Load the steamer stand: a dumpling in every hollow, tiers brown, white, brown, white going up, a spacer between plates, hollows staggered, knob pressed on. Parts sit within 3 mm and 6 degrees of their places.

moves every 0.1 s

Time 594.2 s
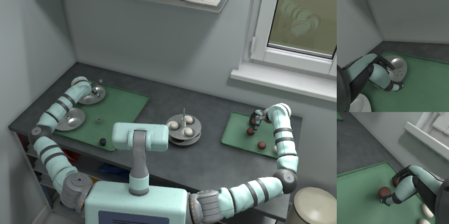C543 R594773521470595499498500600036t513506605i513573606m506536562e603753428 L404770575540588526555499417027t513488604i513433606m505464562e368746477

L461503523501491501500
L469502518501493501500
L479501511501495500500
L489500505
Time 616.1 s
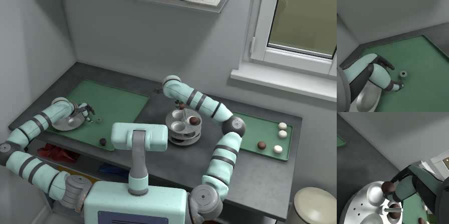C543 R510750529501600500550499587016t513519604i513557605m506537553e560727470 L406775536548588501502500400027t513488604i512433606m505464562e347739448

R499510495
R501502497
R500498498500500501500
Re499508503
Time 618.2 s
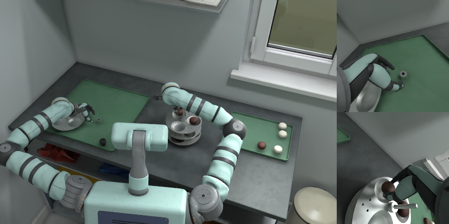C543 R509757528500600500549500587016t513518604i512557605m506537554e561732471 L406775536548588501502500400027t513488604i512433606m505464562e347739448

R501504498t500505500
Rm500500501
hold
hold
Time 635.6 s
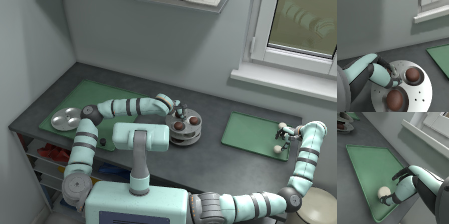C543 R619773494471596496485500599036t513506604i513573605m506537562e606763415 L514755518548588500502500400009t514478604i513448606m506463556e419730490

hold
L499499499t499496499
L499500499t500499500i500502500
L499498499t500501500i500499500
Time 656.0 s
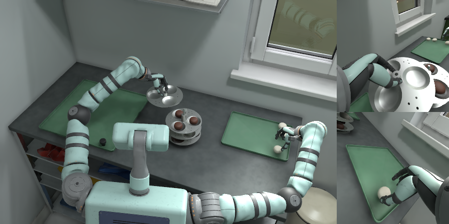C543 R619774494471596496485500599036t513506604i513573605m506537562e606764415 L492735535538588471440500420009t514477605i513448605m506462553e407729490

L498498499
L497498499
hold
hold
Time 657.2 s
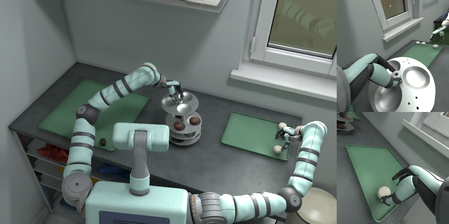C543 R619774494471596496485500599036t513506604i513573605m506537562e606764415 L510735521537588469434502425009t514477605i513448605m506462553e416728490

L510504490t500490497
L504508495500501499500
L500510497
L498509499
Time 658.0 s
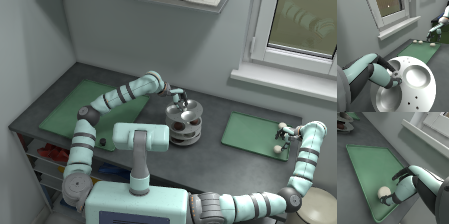C543 R619774494471596496485500599036t513506604i513573605m506537562e606764415 L514743518537587469433502426009t513477604i513448605m506462553e415731491

L498507499
L498507499
L498507499
L498507499
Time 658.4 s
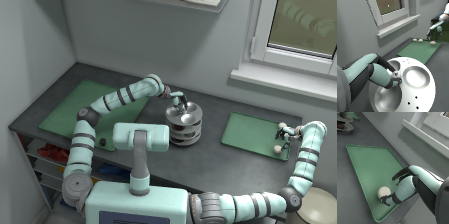C543 R619774494471596496485500599036t513506604i513573605m506537562e606764415 L514747518537587469433502426009t514477604i513448605m506462553e414734492

L498507499
hold
L498500499
hold
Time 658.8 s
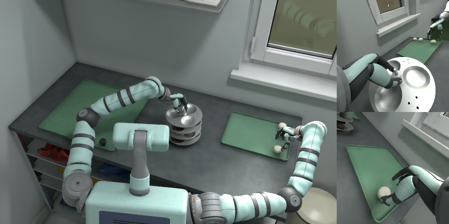C543 R619774494471596496485500599036t513506604i513573605m506537562e606764415 L514750518538587469433502426009t514477604i513448605m506462553e414735492

hold
R498498499500503496500 L498499499t499493498i501508497
R497498499499507492500 Lt500498499i501503499
R497497498498509489500 L498498499t500501500i500499500
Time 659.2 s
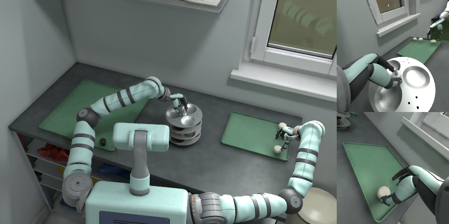C543 R619774494477597497490501599036t513506604i513573605m506537562e606764413 L514750518537587469433502426010t514477604i513447605m506462553e414735492

R497497498499510488500 L498497499t500501500i500499500
R497497498499511487500 L497494500t500502500i500498500
R497498498498511487500 L495492502t500503500i500498500
R497498499498511487500 L489488507t500506500i500493500m500500501
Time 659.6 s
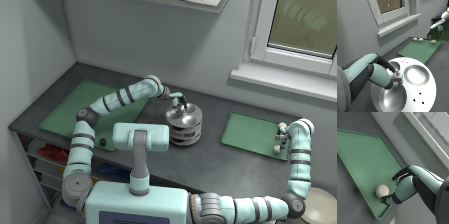C543 R619774494495600497507504600036t513506604i513573605m506537562e607762408 L513748519537587469433502426013t514479604i513445605m506462553e414734492

R497498499498511487500 L481487513t500510500i500488500m500501504
R497498499498511487500 L467490511500498500500t499512500i500486500m500502506
R496498499499511487500 L455496506500497500500t499508500m499501506
R496497498499511487500 L449504497500496501500m499500505
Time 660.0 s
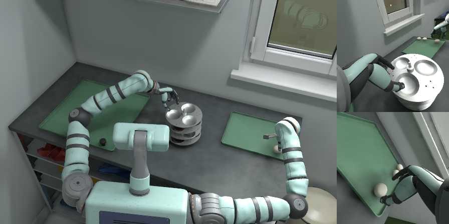C543 R619774494515599493525503597036t513506604i513573605m506537562e607758406 L499745524538587470435502424031t513491604i513431605m506464559e404734491

R497498498498509489500 L448511490500495501500
R498499498499507492500 L448514487500494500500m500500502
R499498499500505494500 L449515486499494500500
R499498498499503496500 L449515486499495501500
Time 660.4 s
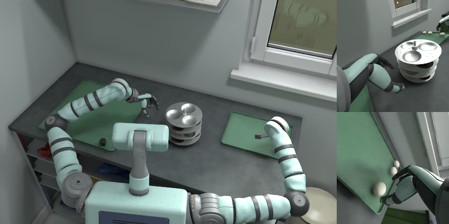C543 R619774494527596490536500593036t513506604i513573605m506537562e607754406 L477751519541587473442502418033t513492604i513430605m505464562e380738484

R499498498 L448515487499495501500
R499498498500500500500e500502502 L448516486499495501500
L448515486499495501500e458501463
L448515487499494501500e461496458
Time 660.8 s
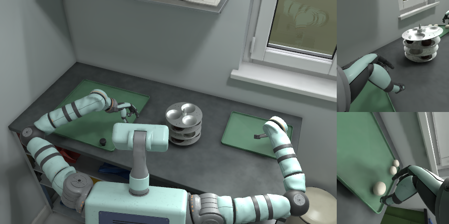C543 R619774494528595489537500593036t513506604i513573605m506537562e607754406 L455759513542588476449501414033t513492604i513430605m505464562e360739469

L448515486500494501500
L448516486499495501500
L448515487499495500500
L450514488499495500500
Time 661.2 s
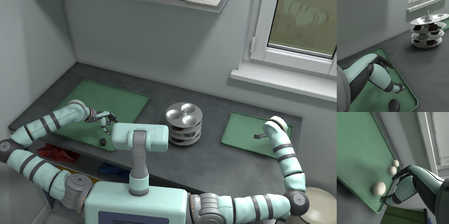C543 R618773494528595489537500593036t513506604i513573605m506537562e607753406 L432766507544588480457501410033t513492604i513430605m505464562e347734446

L455513488499495501500
L465510490500496501500
L475507493500497501500
L487503496
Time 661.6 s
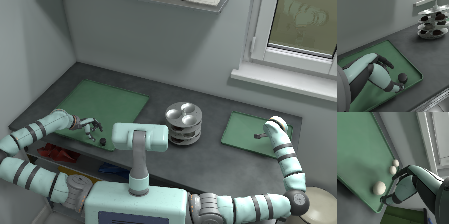C543 R618773493528595489537500593036t513506604i513573605m506537562e607753406 L416771503545588483463501407033t513492604i513430605m505464562e345727429

L496500499
hold
hold
hold
hold
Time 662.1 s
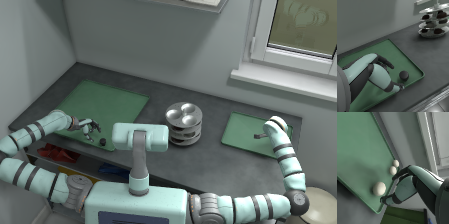C543 R618773494528595489537500593036t513506604i513573605m506537562e607753406 L416771503544588483463500407033t513492604i513430605m505464562e345727428

hold
L500499499
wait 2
R499504499t500503500i500496500
R499510499t500505500i500494500
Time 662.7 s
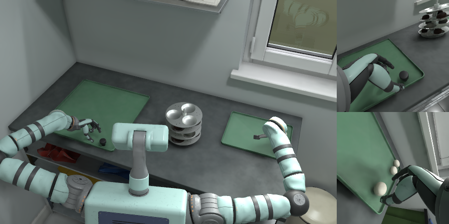C543 R618775494528595489537500593034t513507604i513571605m506537562e607754406 L416771503544588482463500407033t513492604i513430605m505464562e345727429

R499513498i500494500
R499514498t500504500i500495500
R499511498t500504500i500495500
R500507498t500504500i500495500
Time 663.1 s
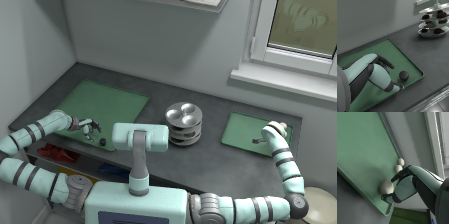C543 R618781494528595489537500593026t513512605i513564605m506537562e607757405 L416771503544588482463500407033t513492604i513430605m505464562e345727429

Rt500504500i500496500
Rt500504500i500496500
Rt500504500i500496500
Rt500501500i500499500
Rt500505499i500496499m500500499
Rt500509499i501493499m500500497
Rt500508499
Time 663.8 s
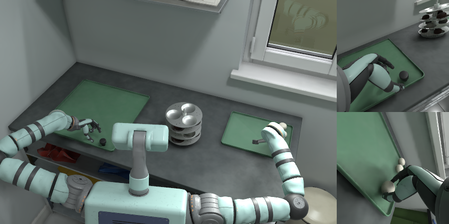C543 R618782494528595489537500593020t513516604i513560605m506537561e607758405 L416771503544588482463500407033t513492604i513430605m505464562e345727429

Rt500509499i501491499m500500497
R499497499i501491498m500500497
R499493499t501509498i501490498
R498483499m500500497e500493504
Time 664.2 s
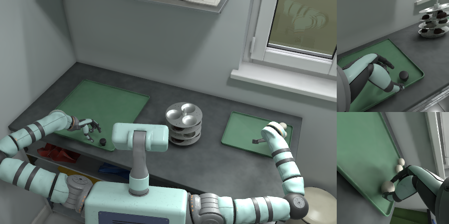C543 R618781494528595489537500593018t513517605i513559605m506537557e607757405 L416771503544588482463500407033t513492604i513430605m505464562e345727429

R494473500500499500500
R481468505500495500500
R467467510500491500500m500500498
R458473513500487500500e494463511 L499499498
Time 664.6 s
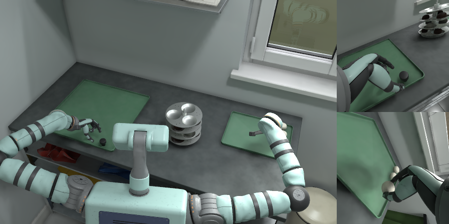C543 R610768497529595491530500595017t513518604i513558605m506537555e606746408 L416771503544588483463500407033t513492604i513430605m505464562e345727428

R454479514500486501500e496481516
R452483514501485501500e498503526
R451484515501484501500
R451483517500484501500
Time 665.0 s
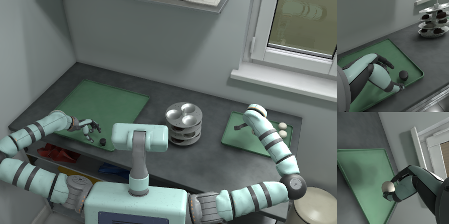C543 R589761503530595498508500600017t513518604i513558605m506537553e605744418 L416771503544588482463500407033t513492604i513430605m505464562e345727429

R451482517500485500500
R450482516500485500500
R450482515501485501500
R451482515501485501500
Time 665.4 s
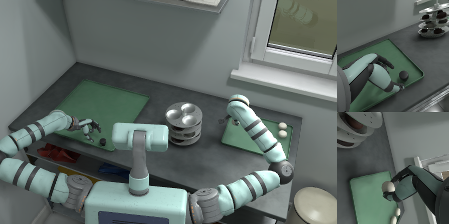C543 R568753511530595504485500599016t513518604i513557605m506537553e599747436 L416771503544588482463500407033t513492604i513430605m505464562e345727428

R452482515500484500500
R452483516500484500500e475502541
R452483516501485501500e472501539
R453483515501485501500e470498536
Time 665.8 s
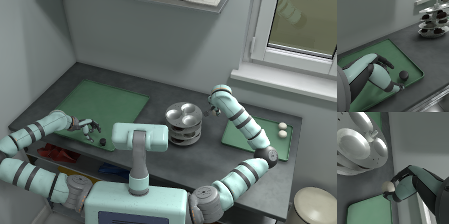C543 R546746518528595511462501593016t513518604i513557605m506537553e588746453 L416771503544588482463500407033t513492604i513430605m505464562e345727428

R453483515501485500500e469498533
R455489515500486500500e467500531
R458494513500487501500
R467500510501490501500
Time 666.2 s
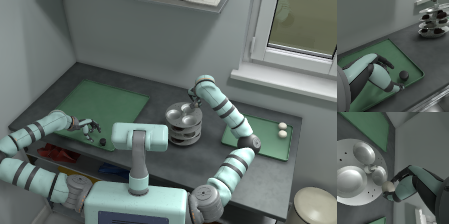C543 R525742525525596516443501582016t513518604i513557605m506537553e575745466 L415771503544588482463500407033t513492604i513430605m505464562e345727428

R478505506501493500500
R490503502501496500500
hold
hold
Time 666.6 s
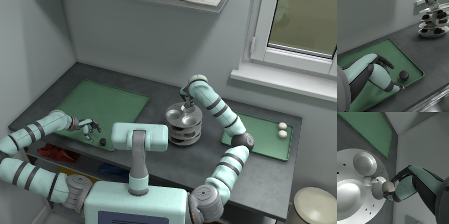C543 R519743527524595518438500578016t513518604i513557605m506537553e571746469 L415771503544588482463500407033t513492604i513430605m505464562e345727428

hold
R501499499
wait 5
R502498499
hold
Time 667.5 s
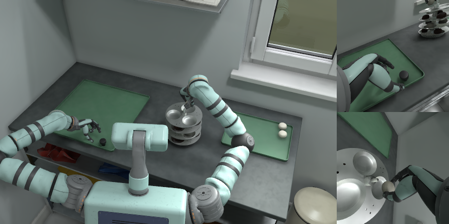C543 R519744527524595519438500578016t513518604i513557605m506537553e571747469 L415771503544588482463500407033t513492604i513430605m505464562e345727428

R502499498
hold
hold
R499503499
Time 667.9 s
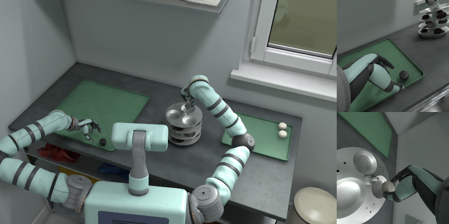C543 R520744527524595519438500578016t513518604i513557605m506537553e571747468 L416771503544588482463500407033t513492604i513430605m505464562e345727428

R499508499t501506499i500494498m500501499
R499510498i500495499m500501500
R500509498t501505500
R500506499m500500501
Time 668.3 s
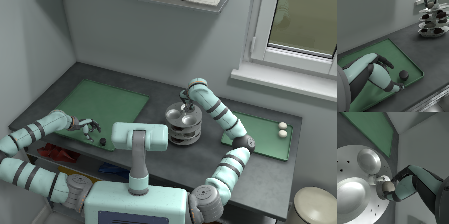C543 R519748527524595519438500578017t514518604i513558605m506538553e572750468 L416771503544588482463500407033t513492604i513430605m505464562e345727428

R500503499m500499501
Rt500505499i501495499
R501500498
Rm500500501
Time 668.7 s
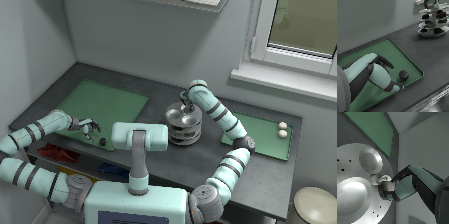C543 R519750527524595519438500578017t514518605i513558605m506537554e572751468 L415771503544588482463500407033t513492604i513430605m505464562e345727428

hold
hold
R500499499
R500501499
hold
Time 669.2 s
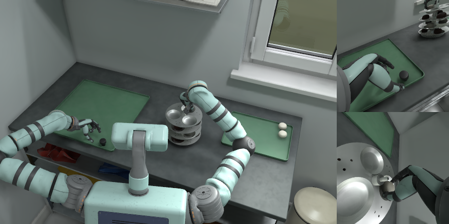C543 R519751527524595518438500578017t514518604i513558605m506537555e572751468 L415771503544588482463500407033t513492604i513430605m505464562e345727428

hold
R502498498500503501500
R503498498500506501500
R503498498500507500500i500496499
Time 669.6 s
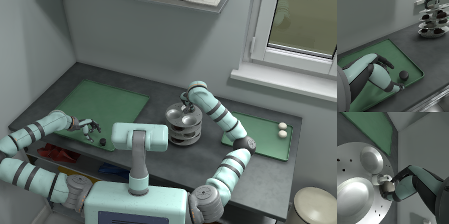C543 R520750527524596517443500582017t514518604i513558605m506537555e573751468 L416771503544588482463500407033t513492604i513430605m505464562e345727428

R502499497500506500500
hold
R501498499500501500500
R501496499
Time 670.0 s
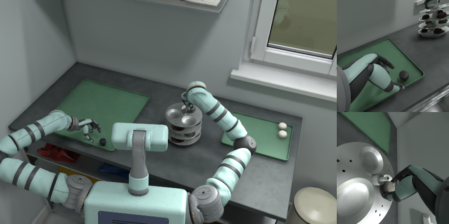C543 R520750526525596516446500584017t514518604i513558605m506537555e573749467 L416771503544588482463500407033t513492604i513430605m505464562e345727428

R500494499
hold
R499498500
hold
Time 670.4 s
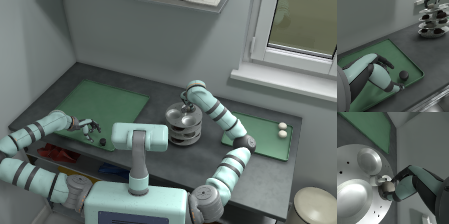C543 R520750527525596516446500584017t514518604i513558605m506537555e573749468 L416771503544588482463500407033t513492604i513430605m505464562e345727428

R500498499
Rt499504499i501495499
hold
hold
R500499499t500502500i500498500
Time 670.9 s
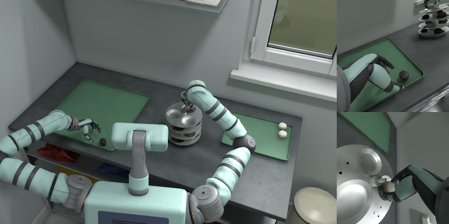C543 R520749527525596516446500584017t513517604i513558605m506537555e572748468 L416771503544588482463500407033t513492604i513430605m505464562e345727428

Rt501500500i499500500
Rt501499500i500501500
R500496498t500499500i500502500e496503503
R500490498t500498500i500503500
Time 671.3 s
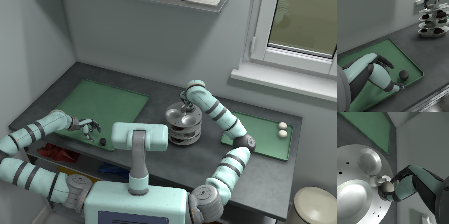C543 R519749527525596516446500584019t513516604i513559605m506537555e572749468 L416771503544588482463500407033t513492604i513430605m505464562e345727428

R502484500t500496500i500505500m500500501
R507480503t500491500i500510500m500499504
R514480505500501500500t500491500i500511500m500500505
R528490502501507503500m500500505
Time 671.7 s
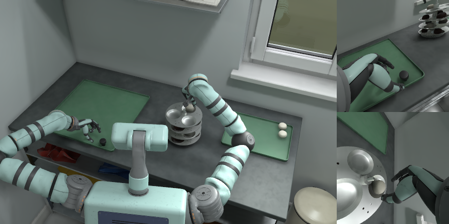C543 R522742528525596515447500585031t513509604i512569605m506537558e571744468 L415771503544588482463500407033t513492604i513430605m505464562e345727428

R541502498501513506500 L501498499
R548509495501516508500m499500502e527515480
R549512493501516508500e527517478
R548513492501516508500m500500501e527515474
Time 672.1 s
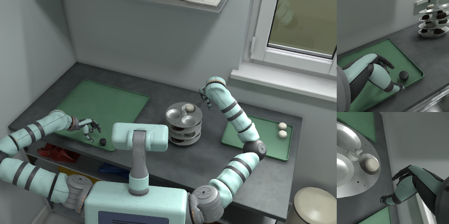C543 R542745527517598512467494594036t513506604i512572605m505537562e583749460 L416771503544588482463500407033t513492604i513430605m505464562e345727428

R548513492501517508500e525513473
R548513492501517508500e522512473
R548514492501516508500e519512474
R549513492501516507500
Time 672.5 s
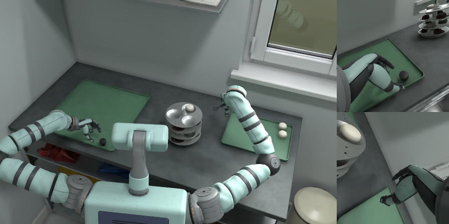C543 R563752525507599510492490599036t513506604i512572605m505537562e594754447 L416771503544588483463500407033t513492604i513430605m505464562e345727428

R548513492501517507500
R548513492501517508500
R548514492501516508500
R548514493501516507500e508507481
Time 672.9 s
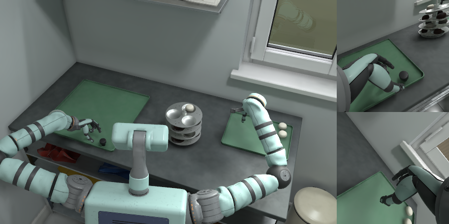C543 R584759522497599511519490598036t513506604i512573605m505537562e601756434 L416771503544588482463500407033t513492604i513430605m505464562e345727428

R547514492501516507500e506507484
R548514492501517508500e505506486
R548513492501517508500
R547514492500516507500
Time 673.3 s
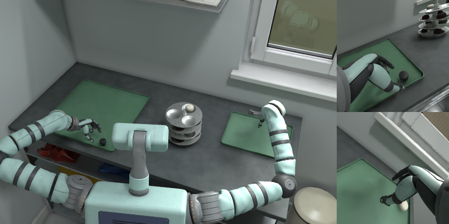C543 R605765520488598514544493590036t513506604i512573605m505537562e604758426 L416771503544588482463500407033t513492604i513430605m505464562e345727428

R547513492501516507500
R544513492501516507500
R540512492501515506500
R532510494500512505500
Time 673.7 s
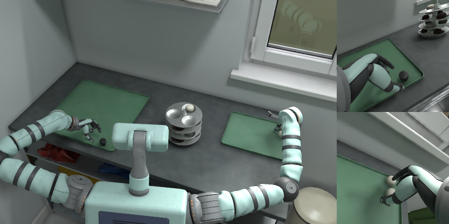C543 R625772517480596519564498577036t513506604i512573605m505537562e604759423 L416771503544588483463500407033t513492604i513430605m505464562e345727428

R521506496500508503500
R510502498500504501500
hold
hold
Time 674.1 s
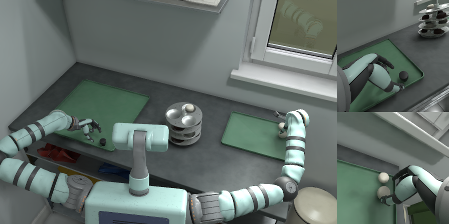C543 R631774516479596520570500572036t513506604i512573605m505537562e604759424 L416771503544588482463500407033t513492604i513430605m505464562e345727428

hold
hold
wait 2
R498498499
hold
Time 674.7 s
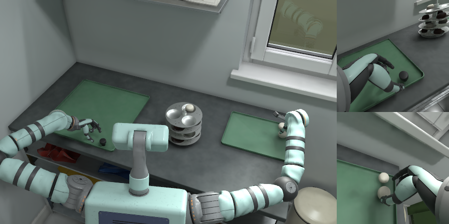C543 R631774516479596520570500572036t513506604i512573605m505537562e604759424 L416771503544588482463500407033t513492604i513430605m505464562e345727428

hold
hold
R499504499t499505500i500495500
R498510499
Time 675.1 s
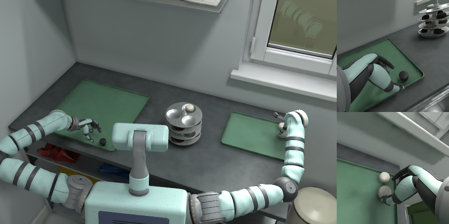C543 R630775517479596520570500572033t513508604i512570605m505537562e604760424 L416771503544588482463500407033t513492604i513430605m505464562e345727428

R498513499t500505500i500495500
R499513499t500504500i500495500
R500509499t500504500i500495500
R500506499t500504500i500495500
